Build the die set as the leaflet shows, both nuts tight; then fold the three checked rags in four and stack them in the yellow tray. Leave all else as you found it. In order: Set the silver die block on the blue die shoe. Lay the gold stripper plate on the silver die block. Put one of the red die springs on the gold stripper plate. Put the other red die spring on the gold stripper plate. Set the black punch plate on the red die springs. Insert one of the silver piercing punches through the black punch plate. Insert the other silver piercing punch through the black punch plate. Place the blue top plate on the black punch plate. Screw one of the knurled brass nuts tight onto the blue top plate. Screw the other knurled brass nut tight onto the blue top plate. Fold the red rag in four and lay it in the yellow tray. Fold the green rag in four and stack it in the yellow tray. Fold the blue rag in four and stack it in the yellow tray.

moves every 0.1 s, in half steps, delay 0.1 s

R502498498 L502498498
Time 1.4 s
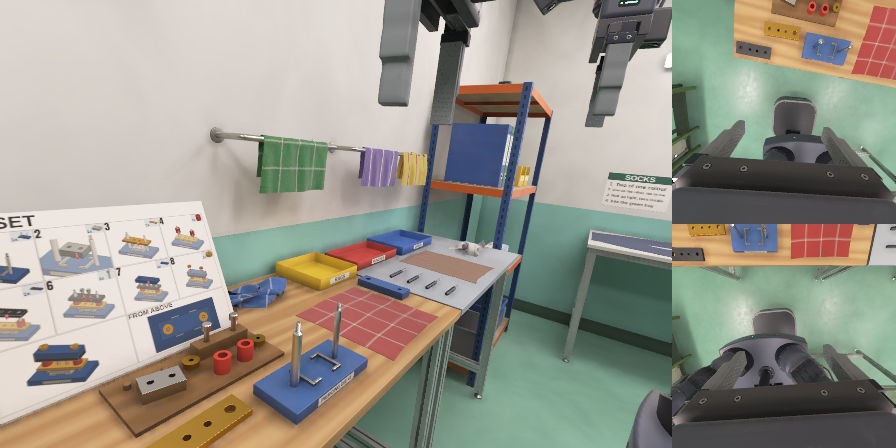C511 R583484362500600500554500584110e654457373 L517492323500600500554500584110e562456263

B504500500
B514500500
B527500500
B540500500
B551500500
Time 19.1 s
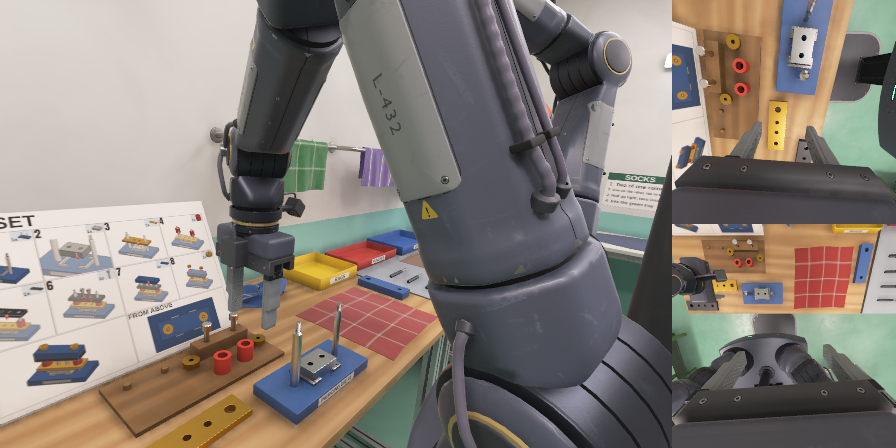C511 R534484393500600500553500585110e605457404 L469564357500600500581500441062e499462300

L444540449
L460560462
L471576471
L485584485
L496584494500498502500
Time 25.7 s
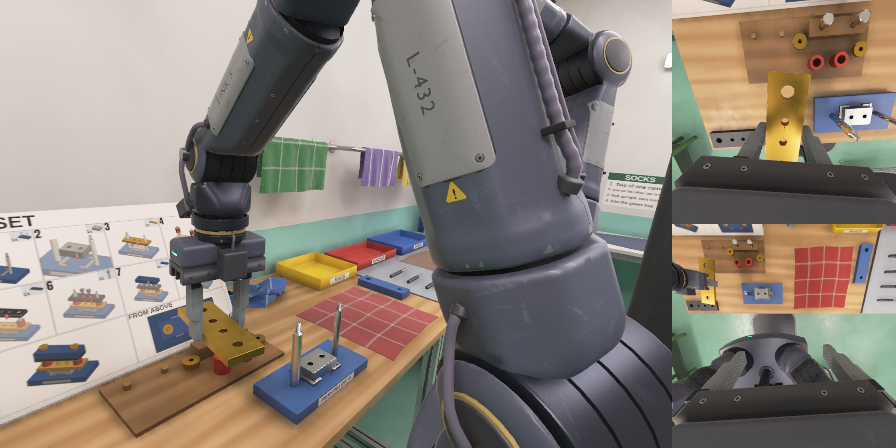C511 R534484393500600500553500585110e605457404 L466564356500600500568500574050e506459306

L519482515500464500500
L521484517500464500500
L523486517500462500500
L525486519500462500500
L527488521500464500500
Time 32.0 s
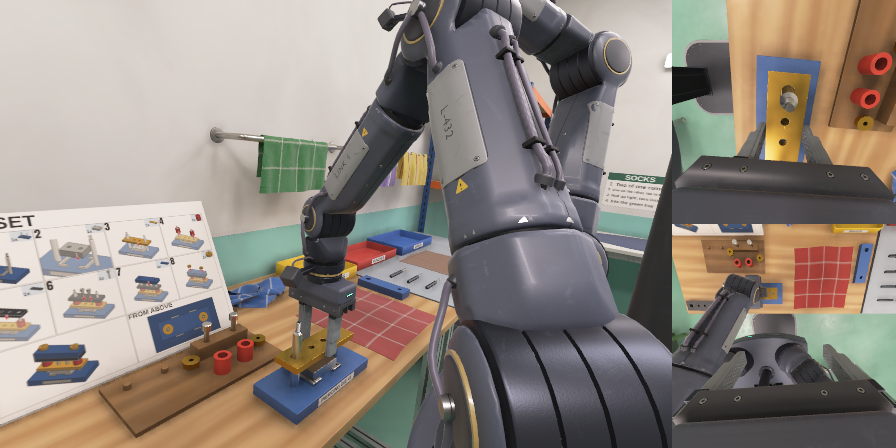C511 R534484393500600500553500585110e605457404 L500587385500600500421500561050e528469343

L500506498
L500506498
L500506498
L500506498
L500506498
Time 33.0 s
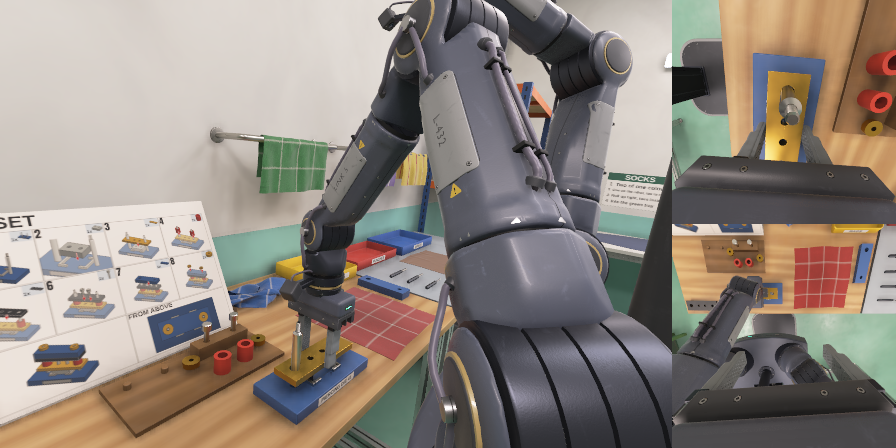C511 R534484393500600500553500585110e605457404 L500591385500600500421499561050e527471346

hold
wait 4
L500500498500500500514
hold
hold
hold
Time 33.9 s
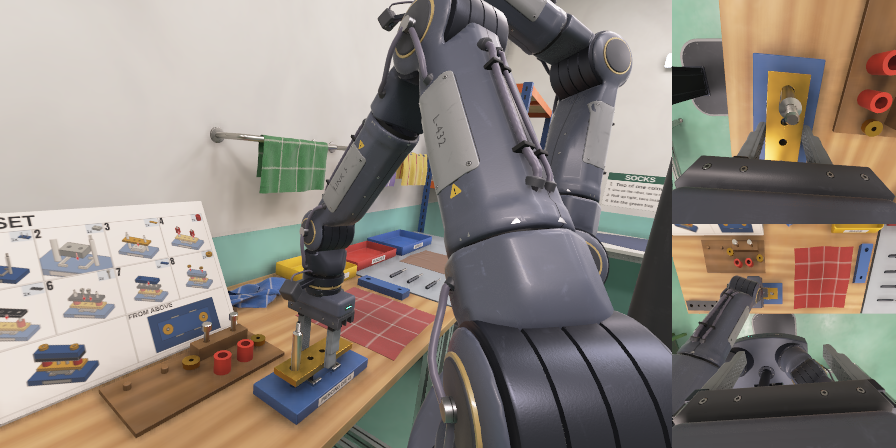C511 R534484393500600500553500585110e605457404 L500591385500600500421500561050e527471345

hold
hold
hold
L502498498
L502498498
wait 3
L500484498
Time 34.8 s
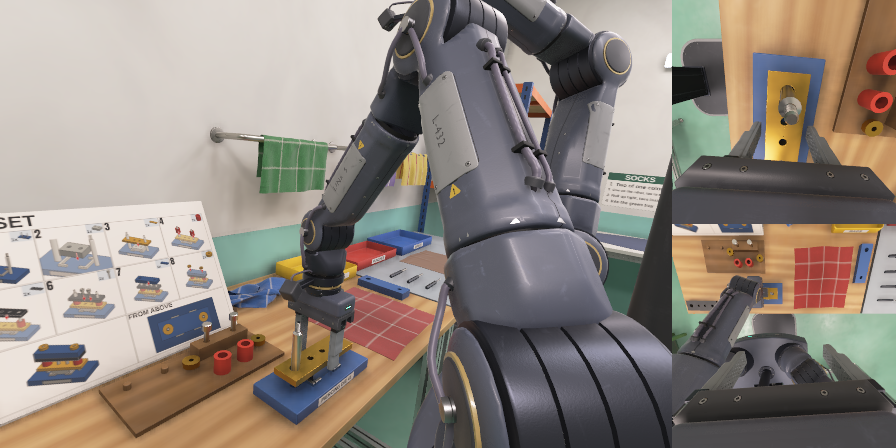C511 R534484393500600500553500585110e605457404 L500592385500600500421500561064e527471346

L500466498
L498448500
L490442505500500500497
L467452518
L446468529498500500493
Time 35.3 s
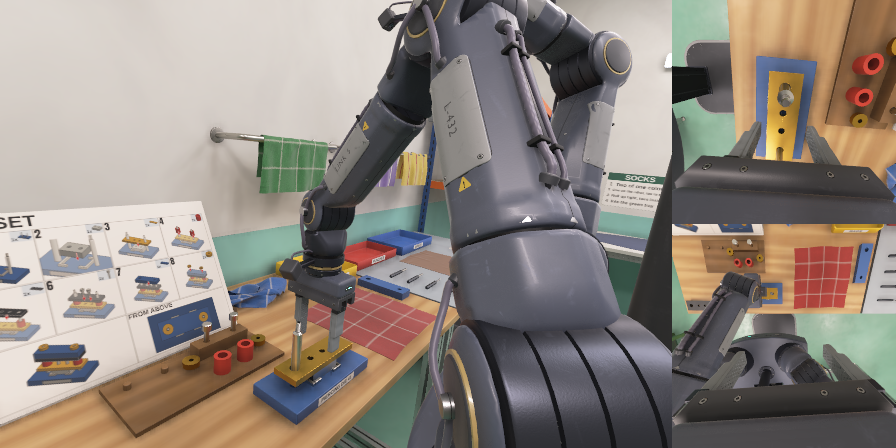C511 R534484393500600500553500585110e605457404 L498581386500600500421500561064e528467340

L434482533
L432490529500500500492
L427496514
L424498498500500502497
L423502482
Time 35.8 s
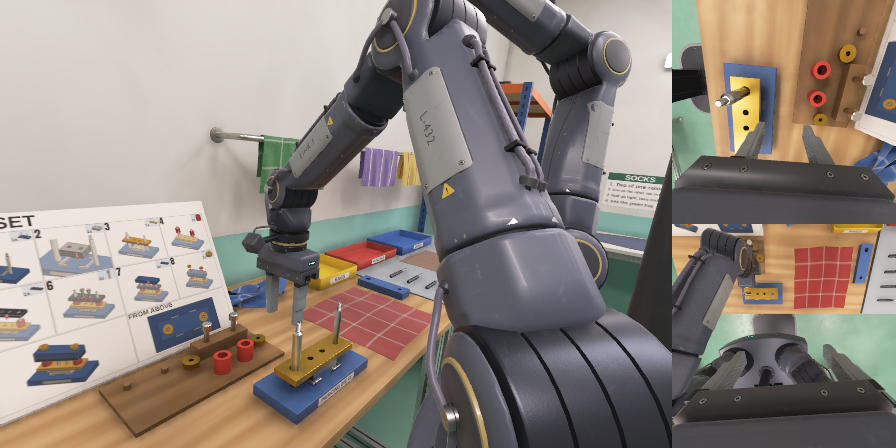C511 R534484393500600500553500585110e605457404 L479577393500600499421500561051e518472345

L429506470502500500496
L432514465
L438524467
L455546476
L477562487
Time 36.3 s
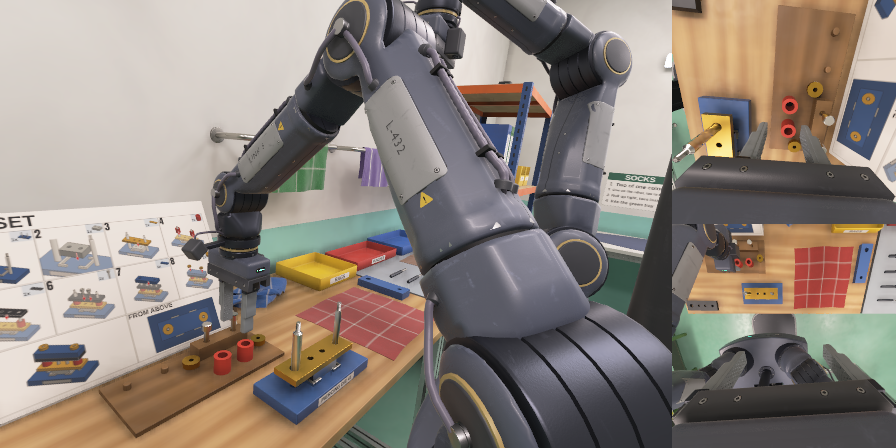C511 R534484393500600500553500585110e605457404 L460582385500600500420500561047e506477344

L492562494
L498556496500500500497
L500542498
L500526498
L502512498
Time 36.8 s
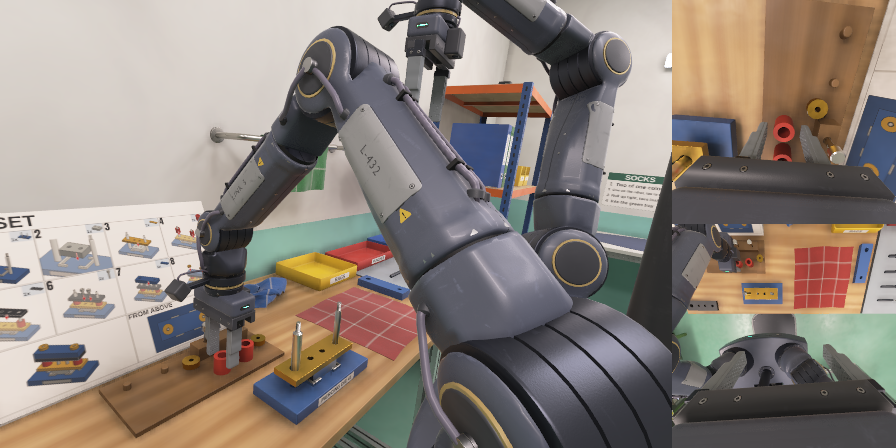C511 R534484393500600500553500585110e605457404 L458597384500600500421500561044e501484348

hold
hold
hold
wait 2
L500498498500500502460
L500498498500500502460
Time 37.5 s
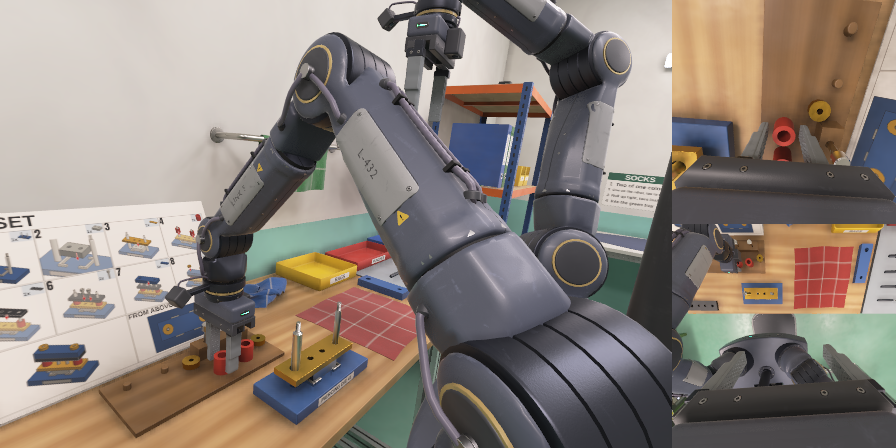C511 R534484393500600500553500585110e605457404 L458598384500600500420500561044e501484349

L502498498500500500460
hold
L500498498500500500460
hold
hold
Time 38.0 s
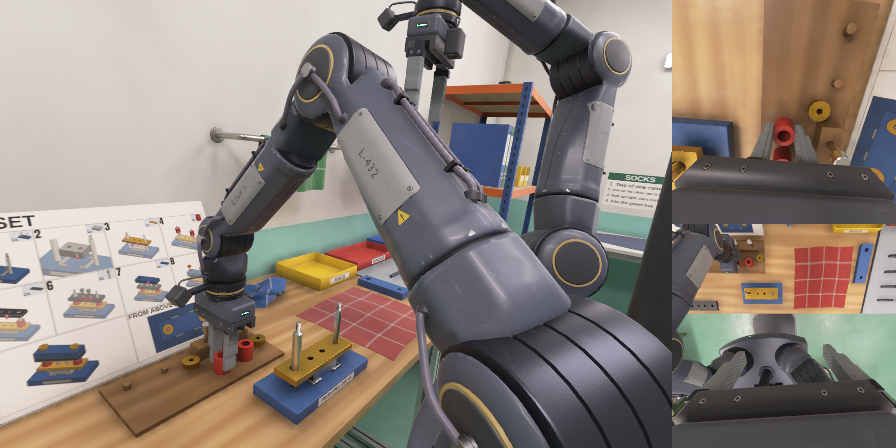C511 R534484393500600500553500585110e605457404 L458597384500600499421500561028e502484349

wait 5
L502484498
L502466498
L500446498
L502434498
L502422500
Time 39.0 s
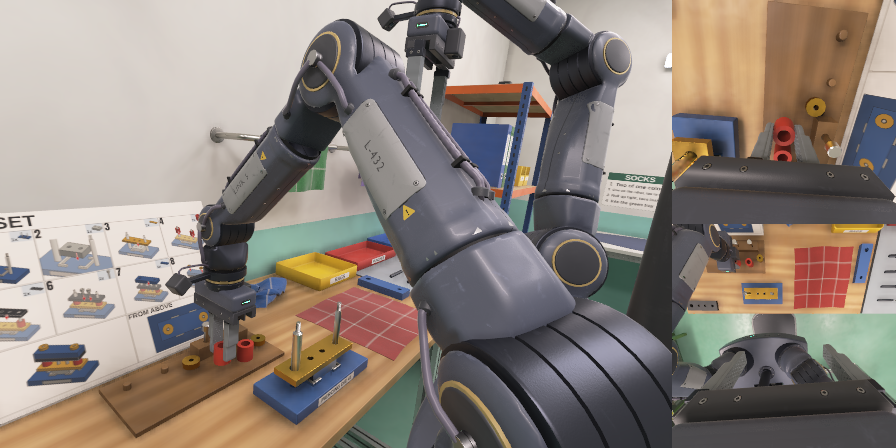C511 R534484393500600500553500585110e605457404 L458589384499600500421500561028e505478345

L502416498500500498500
L506416496
L514418493
L531426488500500500500
L547436484
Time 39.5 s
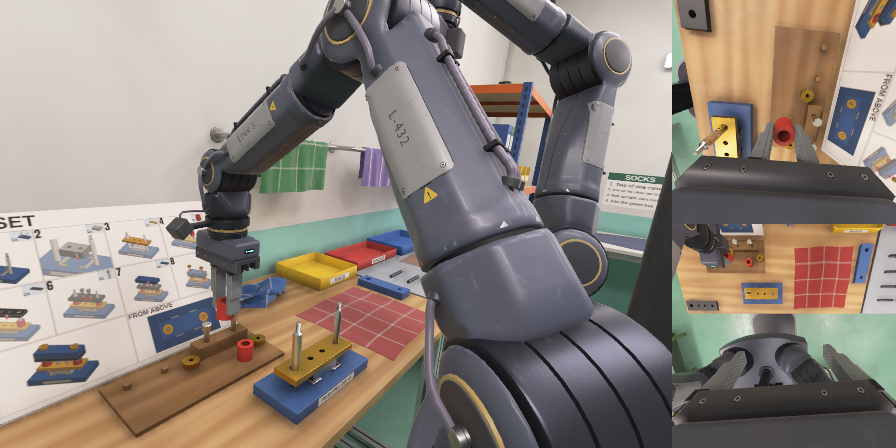C511 R534484393500600500553500585110e605457404 L461567384500600500421500561028e511468336

L561450479
L571464476
L575476476
L577484474
L577494474
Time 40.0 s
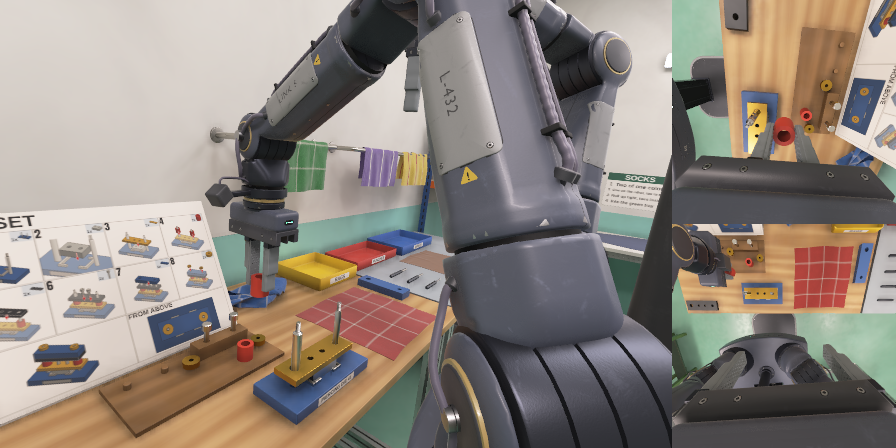C511 R534484393500600500553500585110e605457404 L479557378500600500421500561028e523459324

L573506476
L549526484
L520542491
L506542496
L502530498
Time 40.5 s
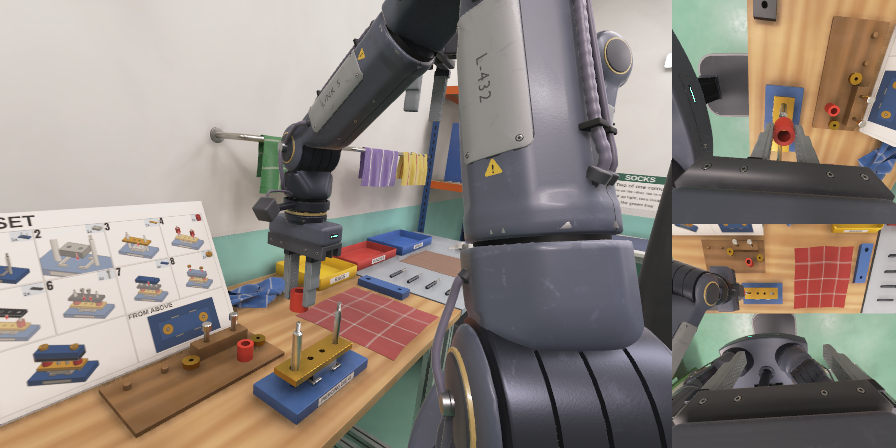C511 R534484393500600500553500585110e605457404 L491563374500600500421501561028e527458323

L502514498
hold
hold
hold
hold
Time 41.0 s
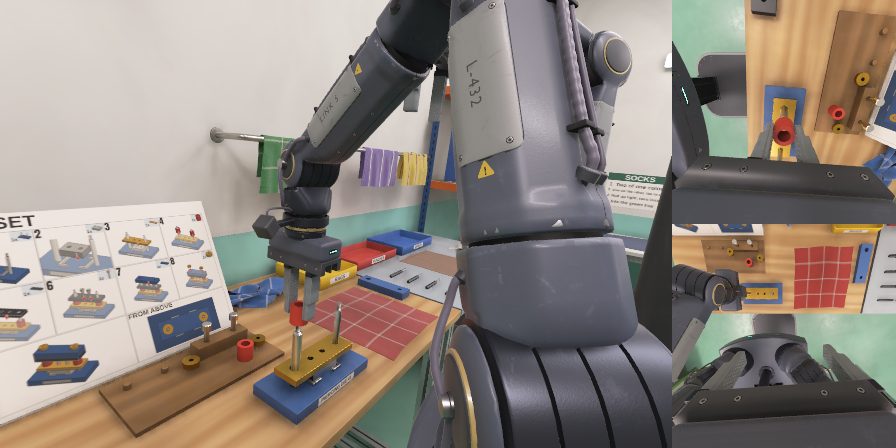C511 R534484393500600500553500585110e605457404 L491566374500600500421500561028e527459324

L500504498
L500508498
L502510500
L502510500502500502500
L502510498
L500510496
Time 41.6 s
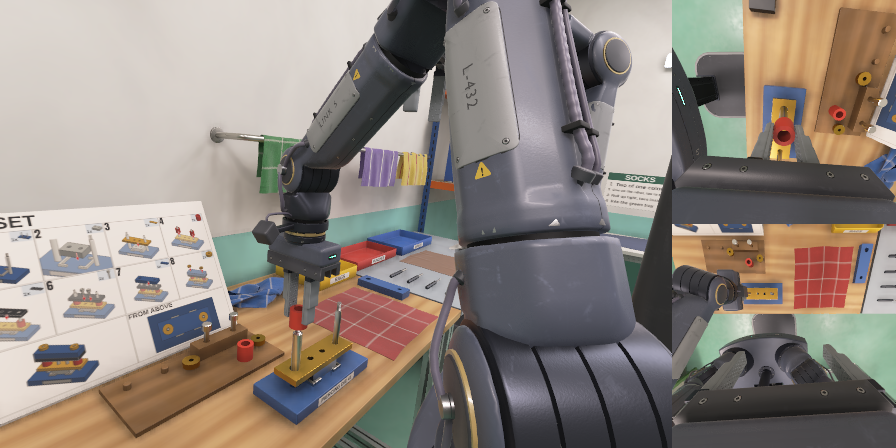C511 R534484393500600500553500585110e605457404 L491568374500600500421500561028e527459325

L500510498
L500510498
L502508498
L502510498
L500498498
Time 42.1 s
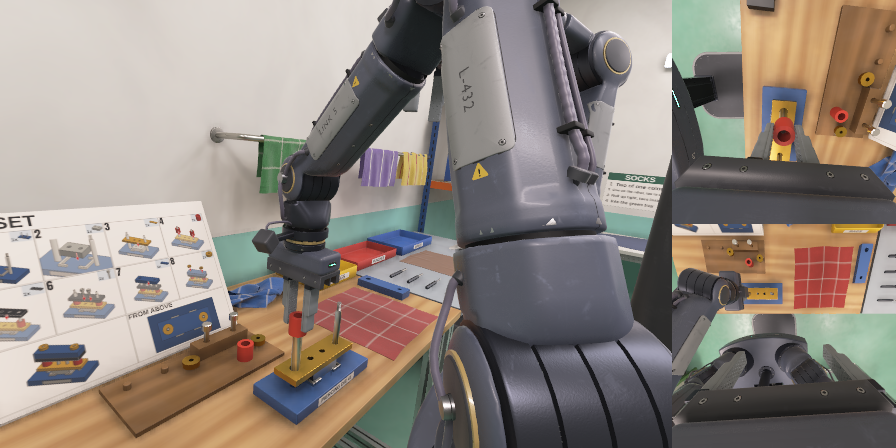C511 R534484393500600500553500585110e605457404 L491571374500600500421500561028e526460327

hold
hold
hold
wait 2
L502500498500500500500
L502504498
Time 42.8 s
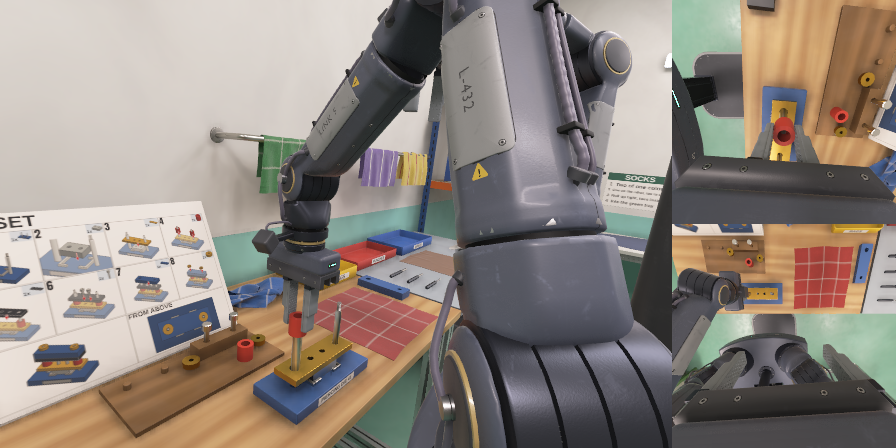C511 R534484393500600500553500585110e605457404 L491571374500600500421500561028e526460327

L502506498
L502508496
L502508496
L502510498
L502510498
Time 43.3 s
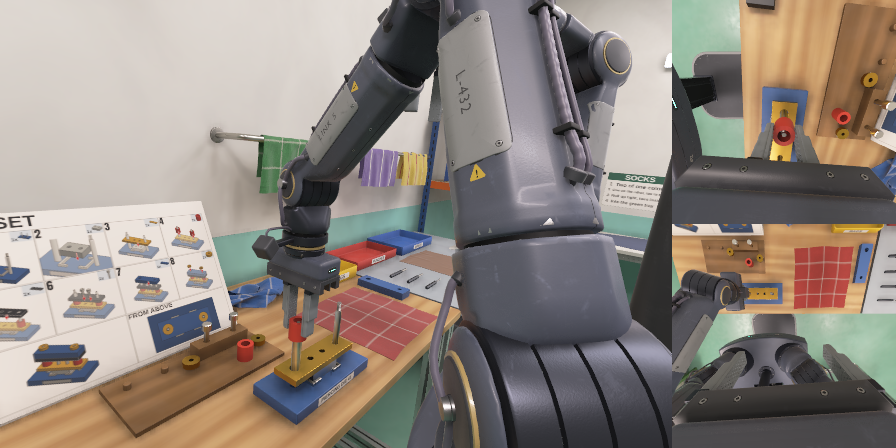C511 R534484393500600500553500585110e605457404 L491573374500600500421500561028e526461328

L500508498
L500508498
L502508498
L502508498
L500508498
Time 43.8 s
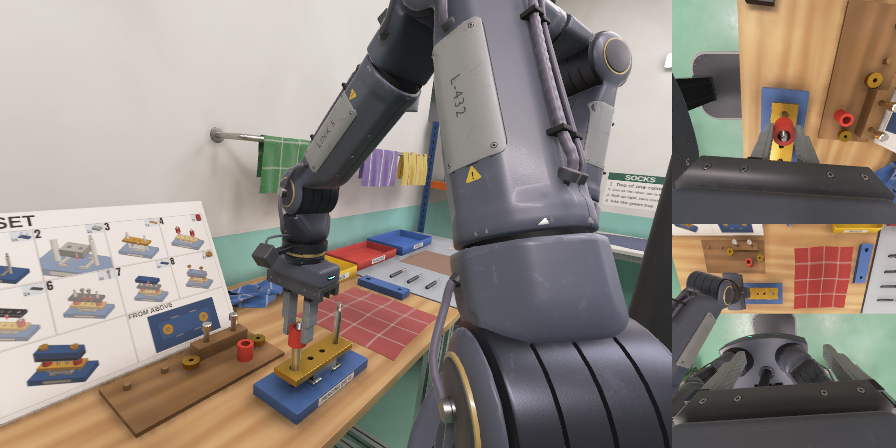C511 R534484393500600500553500585110e605457404 L492576374500600500421500561028e525461330

L500508498
L500510498
L500510498
L502508498
L502508498
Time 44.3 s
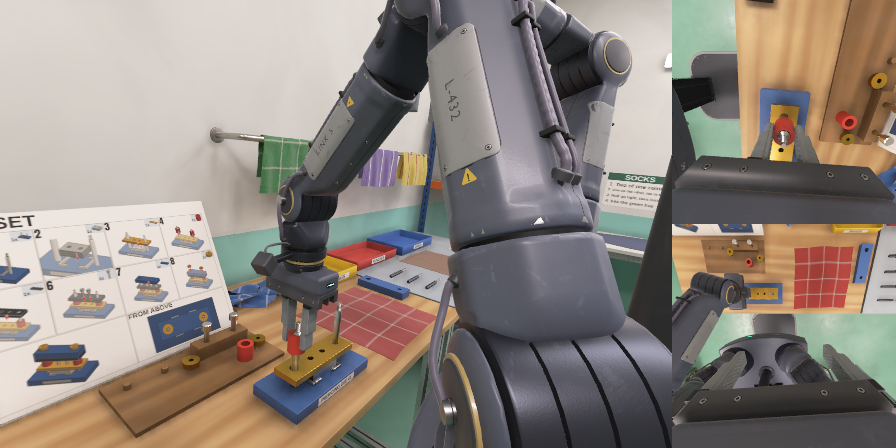C511 R534484393500600500553500585110e605457404 L491579374500600500421500561028e524462331

L502508498
L500508498
L500508498
L502508498
L502508498
